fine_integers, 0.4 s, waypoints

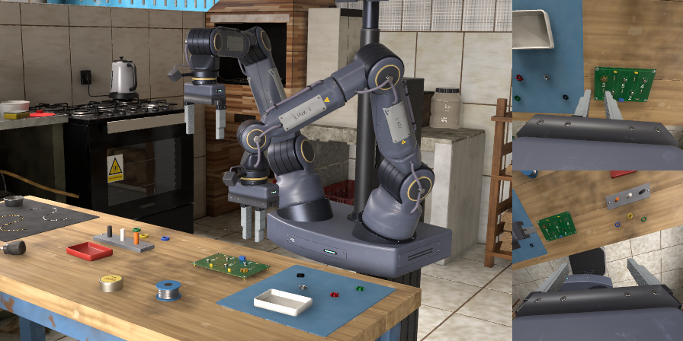R 414 -165 296, 0 0 -100, 0 -100 0, 110. L 480 91 96, -1 0 -100, 14 -99 0, 25. Camera 1473 1170 533, -67 -72 -19, -73 68 1
41389,-16486,29609,31415,-3,-29,11000,47995,9073,9600,-31337,-2206,84,2485

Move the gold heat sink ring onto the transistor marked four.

41386,-16484,29611,31417,-2,-19,11000,49106,7525,3942,-31300,-2863,48,2485
